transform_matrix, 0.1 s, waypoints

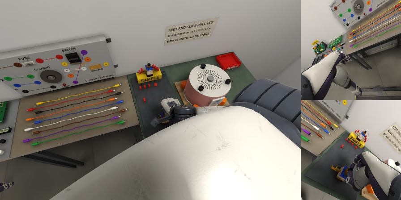R 305 -261 875, 1 -1 -100, 95 -30 1, 2, tips 18 35 106, 18 58 108, 6 45 62, -10 42 56, -22 42 51. L 319 380 932, 0 0 -100, -100 0 0, 96, tips 15 12 123, 21 -106 124, 4 -106 125, -13 -107 122, -28 -104 102. Base. Head -34 60. Camera 105 -37 1523, 41 -28 -87, -56 -83 0
right matrix: 0.302 0.953 0.005 0.305 0.953 -0.302 -0.007 -0.261 -0.005 0.007 -1.000 0.875; gripper: 0.002; thumb: 0.018 0.035 0.106; index: 0.018 0.058 0.108; middle: 0.006 0.045 0.062; ring: -0.010 0.042 0.056; little: -0.022 0.042 0.051
left matrix: 0.001 -1.000 0.000 0.319 -1.000 -0.001 0.000 0.380 0.000 0.000 -1.000 0.932; gripper: 0.096; thumb: 0.015 0.012 0.123; index: 0.021 -0.106 0.124; middle: 0.004 -0.106 0.125; ring: -0.013 -0.107 0.122; little: -0.028 -0.104 0.102
base: 0.000 0.000 0.000
head: -0.594 1.052

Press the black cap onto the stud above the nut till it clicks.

right matrix: 0.308 0.952 0.004 0.305 0.952 -0.308 -0.001 -0.262 0.000 0.004 -1.000 0.875; gripper: 0.000; thumb: 0.020 0.048 0.098; index: 0.021 0.045 0.100; middle: 0.006 0.045 0.063; little: -0.021 0.041 0.051
base: 0.000 0.001 0.000
head: -0.596 1.050
